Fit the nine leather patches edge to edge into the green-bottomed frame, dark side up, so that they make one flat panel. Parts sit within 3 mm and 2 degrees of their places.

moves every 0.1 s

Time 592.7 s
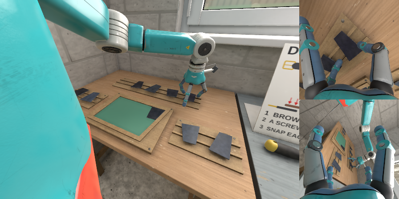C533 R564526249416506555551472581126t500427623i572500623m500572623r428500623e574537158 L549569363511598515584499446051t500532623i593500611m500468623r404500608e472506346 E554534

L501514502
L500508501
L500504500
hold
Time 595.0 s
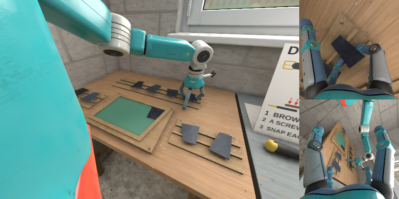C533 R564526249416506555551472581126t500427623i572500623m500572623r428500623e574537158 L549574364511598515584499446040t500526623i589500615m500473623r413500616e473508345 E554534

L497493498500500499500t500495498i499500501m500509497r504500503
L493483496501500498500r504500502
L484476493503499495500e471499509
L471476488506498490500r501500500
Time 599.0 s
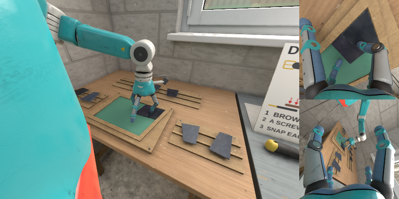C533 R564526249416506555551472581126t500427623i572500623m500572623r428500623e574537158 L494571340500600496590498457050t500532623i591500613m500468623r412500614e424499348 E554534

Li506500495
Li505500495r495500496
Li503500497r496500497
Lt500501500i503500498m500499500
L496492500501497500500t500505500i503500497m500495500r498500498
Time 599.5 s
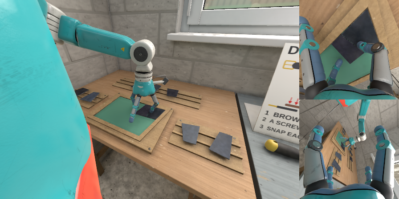C533 R564526249416506555551472581126t500427623i572500623m500572623r428500623e574537158 L494571340500600496590498457050t500532623i593500611m500468623r404500609e424499348 E554534

L491482502502492499500
L487480503503481498500
L484484504504469498500i501500499
L484489504505461497500
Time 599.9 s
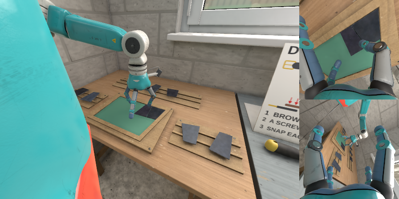C533 R564526249416506555551472581126t500427623i572500623m500572623r428500623e574537158 L489564342502600500599498483059t500537623i596500608m500464623r404500609e418493348 E554534

L485492504504459496500
L486493504503459496500e482497492
L486494504503458496500
L485495504503458495500
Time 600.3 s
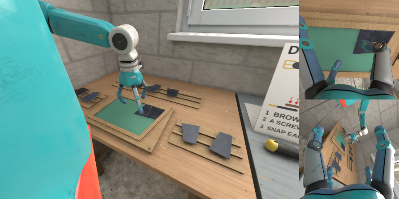C533 R564525249416506555551472581126t500427623i572500623m500572623r428500623e574537158 L483562344506600507590492542060t500537623i596500608m500463623r404500608e410491345 E554534

L484495505503458495500
L484495504502459494500
L483495505502459494500
L480495506502459494500
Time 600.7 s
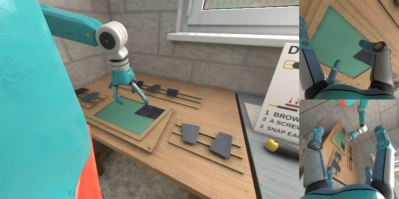C533 R564525249416506555551472581126t500427623i572500623m500572623r428500623e574537158 L477560346507599514548484586060t500537623i596500608m500463623r404500608e403488341 E554534

L478496506502459493500
L475496507501459493500
L473496508500460493500e477500479
L470497510501460494500
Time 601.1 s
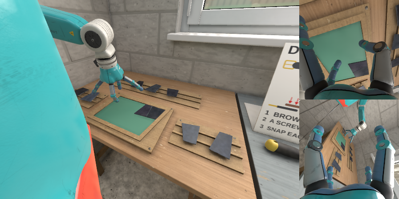C533 R564525249416506555551472581126t500427623i572500623m500572623r428500623e574537158 L466558350507598519489482598060t500537623i596500608m500463623r404500608e393486333 E554534

L467498510501461494500
L464498511501461493500
L461499513501462493500
L457501515500464494500
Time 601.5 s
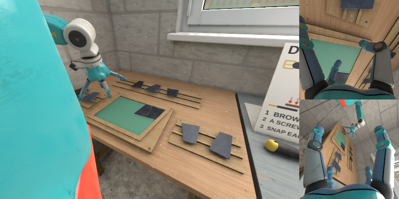C533 R564525249416506555551472581126t500427623i572500623m500572623r428500623e574537158 L451558355505597523436485575060t500537623i596500608m500463623r404500608e382489320 E554534

L454503516499465494500
L456506515497470493500e485505469
L458508515495476493500
L467511514496485494500
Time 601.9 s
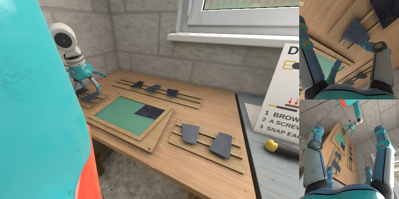C533 R564526249416506555551472581126t500427623i572500623m500572623r428500623e574537158 L432561362504598520408496540060t500537623i596500608m500463623r404500608e375492307 E554534

L477514511497493496500
L488510506
hold
L500500500500500500500
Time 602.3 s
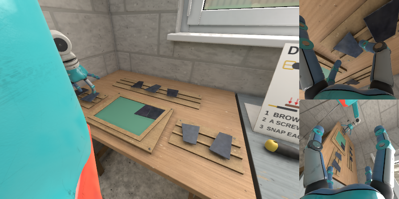C533 R564526249416506555551472581126t500427623i572500623m500572623r428500623e574537158 L425565365507598518406500534060t500537623i596500608m500463623r404500608e375494304 E554534

hold
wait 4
L501499500
hold
hold
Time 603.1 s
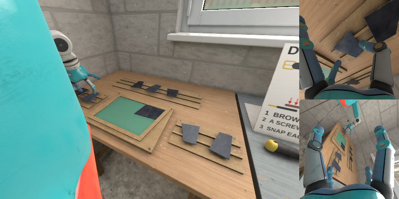C533 R564526249416506555551472581126t500427623i572500623m500572623r428500623e574537158 L426565365507598518406500534060t500537623i596500608m500463623r404500608e375494304 E554534

L499507502
L499516504500499500500
L500518504
L501514503
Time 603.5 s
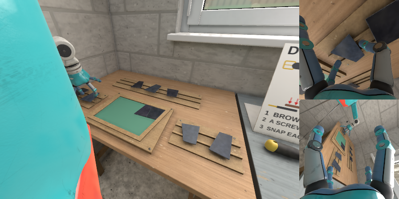C533 R564526249416506555551472581126t500427623i572500623m500572623r428500623e574537158 L426571366507598517406501533060t500537623i596500608m500463623r404500608e377497305 E554534

L500508502
L500503501
L500501500
hold
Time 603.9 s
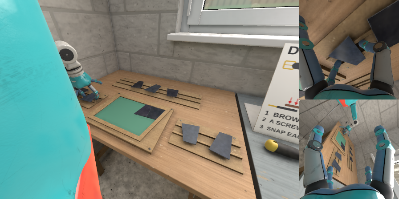C533 R564526249416506555551472581126t500427623i572500623m500572623r428500623e574537158 L426573367507598518406500533060t500537623i596500608m500463623r404500608e378499306 E554534

hold
hold
Lt500495500m500505500
hold
Lt500495500m500505500
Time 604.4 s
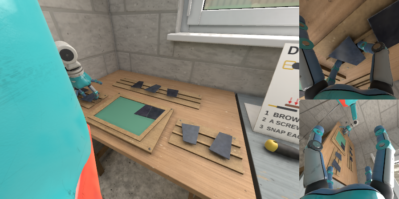C533 R564526249416506555551472581126t500427623i572500623m500572623r428500623e574537158 L426573367507598518406501533052t500533623i596500608m500467623r404500608e378499306 E554534

Lt500495500m500505500
Lt500495500m500505500
Lt500498499m500503499
Lt500495498i497500503m500509497r501500501
Li495500504r503500503
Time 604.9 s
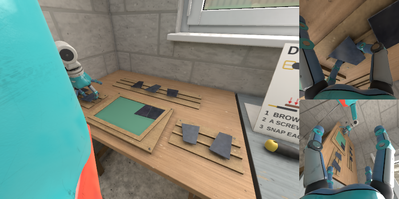C533 R564526249416506555551472581126t500427623i572500623m500572623r428500623e574537158 L426573367507598518406501533048t500531623i596500609m500469623r405500609e378499306 E554534

Lt500494498i495500504r504500504
Li495500504r505500504
Li495500504m500508498r505500504
Li495500504r505500504
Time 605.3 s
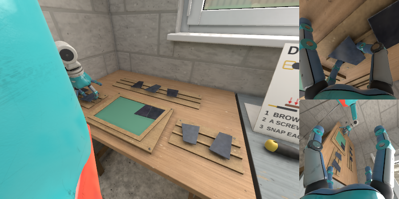C533 R564526249416506555551472581126t500427623i572500623m500572623r428500623e574537158 L426573367507598518406500533047t500530623i589500614m500469623r410500613e378499306 E554534

Li494500504r506500504
L502493499501500501500
L507483497i496500502r505500503
L517476494504505503500i496500502r505500503
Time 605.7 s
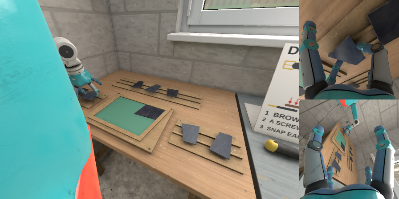C533 R564526249416506555551472581126t500427623i572500623m500572623r428500623e574537158 L428569366505598519406499534047t500530623i584500618m500469623r415500617e377498306 E554534

L529475490509513507500
L538478486511522509500e506489519
L542484486510529510500e509490525
L541489486507534510500e513490529
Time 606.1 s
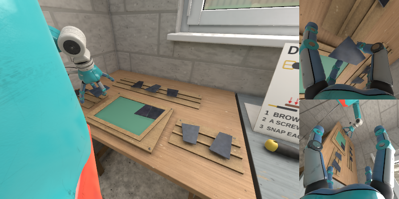C533 R564526249416506555551472581126t500427623i572500623m500572623r428500623e574537158 L444561361502595532425480563047t500530623i582500618m500469623r419500619e379493313 E554534

L537493487504536509500e515487530
L534495488501538509500e517485531
L531497490500539510500e520485531
L528499491501539510500e521485529
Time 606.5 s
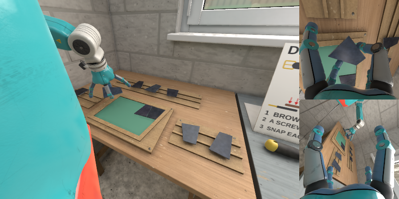C533 R564526249417506555551472581126t500427623i572500623m500572623r428500623e574537158 L459560356506594533474470592047t500530623i582500618m500469623r419500619e387488326 E554534

L525500492501539510500
L522500493501539510500
L519500494501539511500
L518501494501540511500
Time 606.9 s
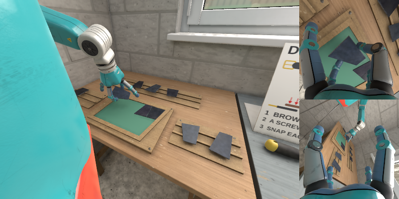C533 R564526249416506555551472581126t500427623i572500623m500572623r428500623e574537158 L468560353510595530533468589047t500530623i582500618m500469623r419500619e395483336 E554534

L516501495500540511500
L514501496499539511500
L513501496498540511500
L512502496498540511500
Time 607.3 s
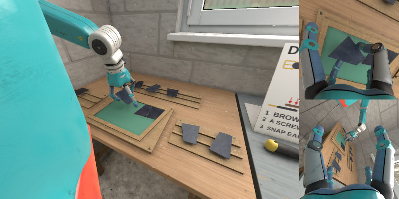C533 R564526249416506555551472581126t500427623i572500623m500572623r428500623e574537158 L475562350510597523582479554047t500530623i582500618m500469623r419500619e402482341 E554534

L511502496498541510500
L510503497497540509500
L510503497496541509500
L511503497496541508500
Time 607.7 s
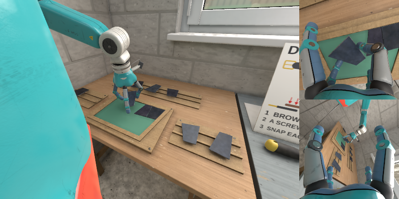C533 R564526249416506555551472581126t500427623i572500623m500572623r428500623e574537158 L479563349508599514600492498047t500530623i582500619m500469623r419500619e407482345 E554534

L512505497495541508500
L511508497494534506500
L510512497494523504500
L507511497496513503500
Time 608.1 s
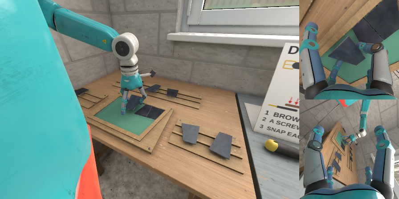C533 R564526249416506555551472581126t500427623i572500623m500572623r428500623e574537158 L484568347504600504590498456047t500530623i582500619m500469623r419500619e413487348 E554534

L503505499498506501500
hold
L499499500
hold
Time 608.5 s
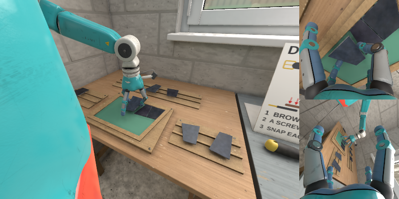C533 R564526249416506555551472581126t500427623i572500623m500572623r428500623e574537158 L484569347504600502589498454047t500530623i582500619m500469623r419500619e415489348 E554534

hold
L500502500
L500505500
L500504499
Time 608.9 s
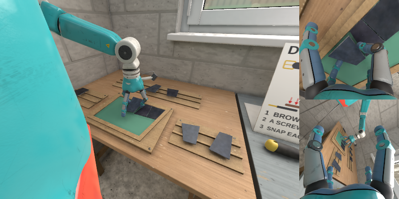C533 R564526249416506555551472581126t500427623i572500623m500572623r428500623e574537158 L484571347504600502589498454047t500530623i582500619m500469623r419500619e415490348 E554534

L500502499
L500500499
L500499499
hold
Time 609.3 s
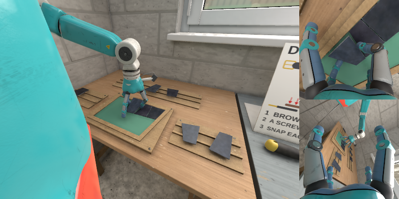C533 R564526249416506555551472581126t500427623i572500623m500572623r428500623e574537158 L485571347504600502589498454047t500530623i582500619m500469623r419500619e415491347 E554534

hold
hold
Lt500497499m500504499
Lt500499500m500501500
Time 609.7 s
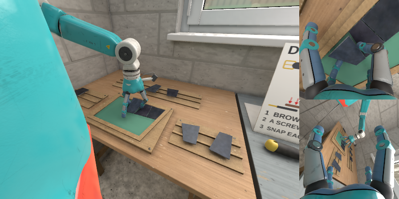C533 R564526249416506555551472581126t500427623i572500623m500572623r428500623e574537158 L485571347504600502589498454048t500531623i582500619m500469623r419500619e415491347 E554534

Lt500502500m500498500
Lt500503500m500497500
L500499500t500504500m500496500
Li501500500r499500499
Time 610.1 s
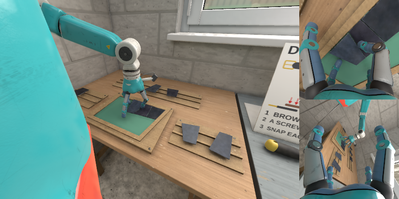C533 R564526249416506555551472581126t500427623i572500623m500572623r428500623e574537158 L485571347504600502589498454055t500534623i582500619m500466623r419500619e415491348 E554534

Lt500502500i507500495r492500495
Li510500494r489500493
Lt500501500i510500493r489500492
Li508500494r492500494
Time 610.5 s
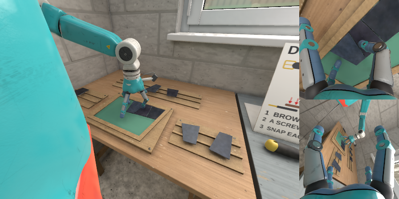C533 R564526249416506555551472581126t500427623i572500623m500572623r428500623e574537158 L485571347504600502589498454058t500536623i593500612m500464623r409500612e415491347 E554534

Li504500496r495500496
Lr497500497
Li505500495
L500493502502499499500i506500495r499500499
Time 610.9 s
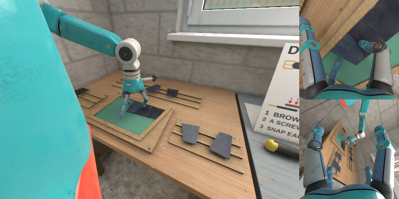C533 R564526249416506555551472581126t500427623i572500623m500572623r428500623e574537158 L485571347504600503589498454058t500536623i592500612m500464623r407500611e415491347 E554534

L499482506505499498500r497500497
L498476516512499495500i503500497r497500497
L497476528522499491500r497500497
L496479540525499491500i501500499r498500498
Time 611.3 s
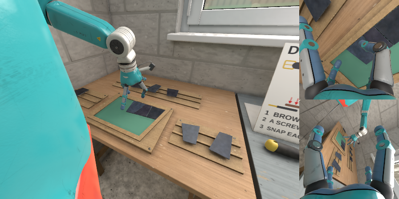C533 R564526249416506555551472581126t500427623i572500623m500572623r428500623e574537158 L484562357513596526589500455058t500536623i594500611m500464623r406500611e411483347 E554534

L496484549519498494500i503500497r498500498
L497490556511497497500i503500497
L497496559504497500500
L496502558495498503500i503500497r498500498
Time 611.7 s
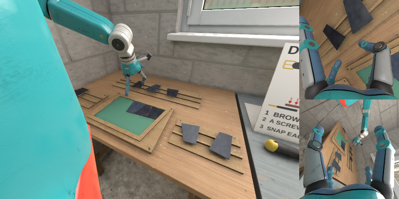C533 R564526249416506555551472581126t500427623i572500623m500572623r428500623e574537158 L483559381514591538591503459058t500536623i594500611m500464623r407500612e410479347 E554534

L497507552486498505500
L499511541482499504500r498500498
L501513528485499502500r498500498
L500511515491500501500r498500498
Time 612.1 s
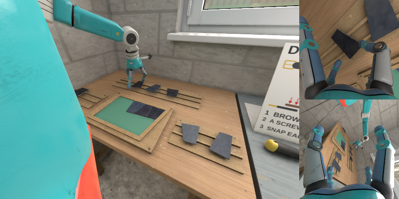C534 R564526249417506555551472581126t500427623i572500623m500572623r428500623e574537158 L483564396509598517592499460058t500536623i594500610m500464623r409500613e420486351 E554534

L499505505r498500498
hold
hold
Lr496500497
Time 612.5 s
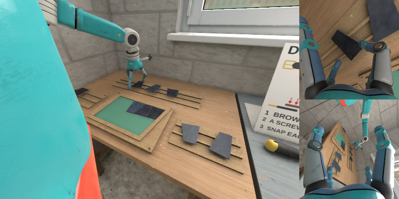C533 R564526249416506555551472581126t500427623i572500623m500572623r428500623e574537158 L483565397509598516592499460058t500536623i595500610m500464623r410500614e421487351 E554534

hold
L500500500
L500508502r497500497
L501516503500499500500r497500497
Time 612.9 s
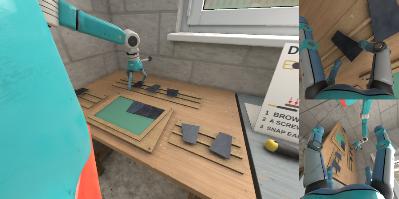C533 R564526249416506555551472581126t500427623i572500623m500572623r428500623e574537158 L483568398508598516592499460058t500536623i595500610m500464623r407500611e422488351 E554534

L501517503r497500497
L501513502
L501508501r497500497
L500504501r497500497
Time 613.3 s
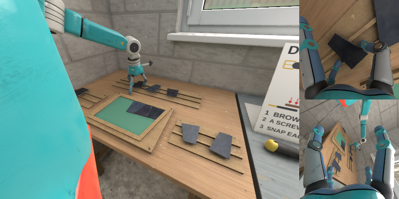C533 R564526249416506555551472581126t500427623i572500623m500572623r428500623e574537158 L483573399508598516592499461058t500536623i595500610m500464623r407500612e424493351 E554534

hold
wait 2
Lt500495500i502500499m500505500
hold
Lt500495500m500505500
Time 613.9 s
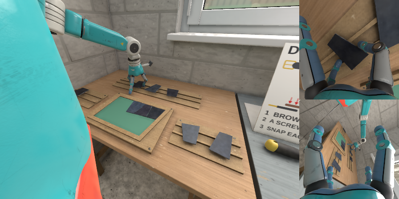C533 R564526249416506555551472581126t500427623i572500623m500572623r428500623e574537158 L483574399508598516592499461052t500533623i595500609m500467623r408500612e425493351 E554534

Lt500495500m500505500
Lt500495500m500505500
Lt500498499m500503499
Lt500496498i497500503m500508497r498500498
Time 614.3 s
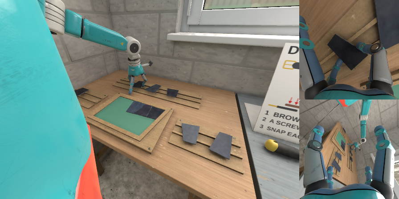C533 R564526249416506555551472581126t500427623i572500623m500572623r428500623e574537158 L483574399508598516592499461047t500530623i596500608m500469623r408500612e425493351 E554534

Lt500495498i495500504m500509497r501500500
Lt500494499i495500504r502500501
Li495500504r502500501
Li495500504
